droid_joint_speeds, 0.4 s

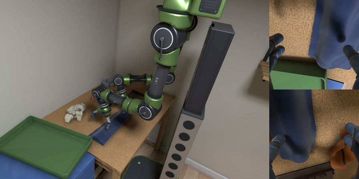R joints -28 -1 88 15 -108 38, 393 -45 91, 24 -3 -97, 96 -13 24, 105, tips 0 -61 146, 12 61 147, -12 60 146. L joints -11 -3 90 1 -112 3, 421 155 91, 25 -3 -97, -96 13 -26, 105, tips 0 61 146, 12 -60 147, -12 -60 146. Torso joints 816. Base. Camera -36 956 939, 25 -81 -52, -92 -37 13

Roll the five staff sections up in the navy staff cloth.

[-0.15, -0.15, 0.12, 0.03, 0.08, 0.14, 0.17, 0.000, 0.000, 0.000, 0.000, 0.000, 0.000, 0.000, 0.000, 0.000, -0.01, -0.18, 0.14, 0.00, 0.02, 0.01, 0.16, 0.000, 0.000, 0.000, 0.000, 0.000, 0.000, 0.000, 0.000, 0.000, 0.000, 0.000, 0.000, 0.000]
